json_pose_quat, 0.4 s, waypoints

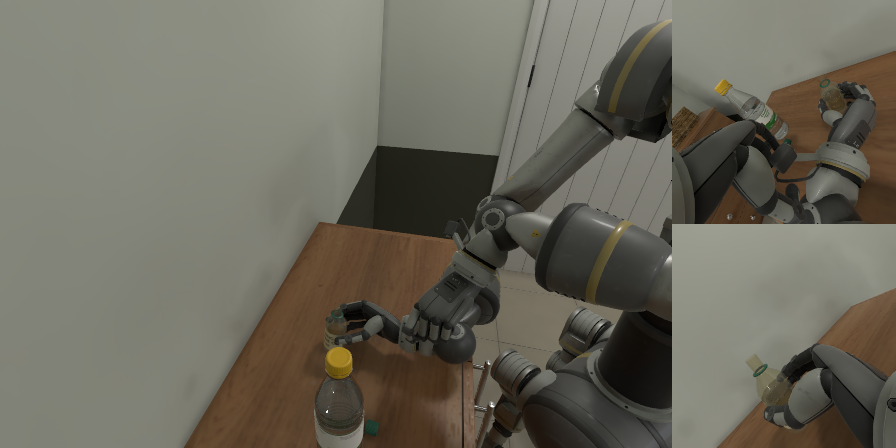R 686 -266 65, 97 -19 -14, -18 -98 8, 31, tips 13 15 105, 17 59 106, 3 59 105, -11 59 102, -23 53 91. L 588 -140 116, 0 -1 -100, -100 -5 0, 30, tips 12 -10 91, 13 -69 91, 5 -37 63, -8 -34 56, -18 -32 50. Camera 922 158 581, -42 -74 -52, -87 49 -1
{"right": {"position": [0.686, -0.266, 0.065], "rotation": [0.090, 0.755, -0.045, 0.648], "gripper": 0.031, "thumb": [0.013, 0.015, 0.105], "index": [0.017, 0.059, 0.106], "middle": [0.003, 0.059, 0.105], "ring": [-0.011, 0.059, 0.102], "little": [-0.023, 0.053, 0.091]}, "left": {"position": [0.588, -0.140, 0.116], "rotation": [0.006, 0.724, -0.690, 0.003], "gripper": 0.030, "thumb": [0.012, -0.010, 0.091], "index": [0.013, -0.069, 0.091], "middle": [0.005, -0.037, 0.063], "ring": [-0.008, -0.034, 0.056], "little": [-0.018, -0.032, 0.050]}}

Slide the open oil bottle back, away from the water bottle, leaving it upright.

{"right": {"position": [0.690, -0.273, 0.065], "gripper": 0.016, "thumb": [0.014, 0.033, 0.101], "index": [0.018, 0.049, 0.103], "middle": [0.003, 0.054, 0.104], "ring": [-0.011, 0.058, 0.102], "little": [-0.023, 0.053, 0.092]}, "left": {"position": [0.588, -0.135, 0.140], "rotation": [0.006, 0.717, -0.697, 0.004], "little": [-0.018, -0.033, 0.049]}}
